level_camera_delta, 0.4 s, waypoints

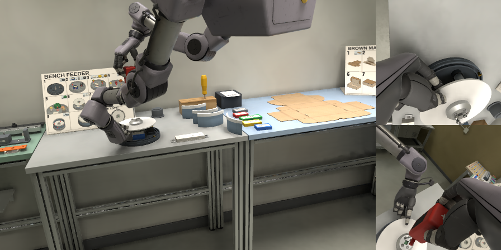R -251 212 1258, 2 100 0, -83 1 -56, 35, tips 18 18 124, 22 69 126, 5 68 125, -12 43 55, -28 40 51. L -281 437 1207, 44 12 89, 5 -99 11, 0, tips 15 -40 125, 21 -54 125, 5 -54 126, -12 -43 55, -28 -40 51. Base. Camera 503, -2 34 94, 100 6 0

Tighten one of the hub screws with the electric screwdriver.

R499499499500501500485t502542485i498478493m500481492r500499500l500500500 L500500500t504478491i499510496m500511494r500500500l500500500 B500500500
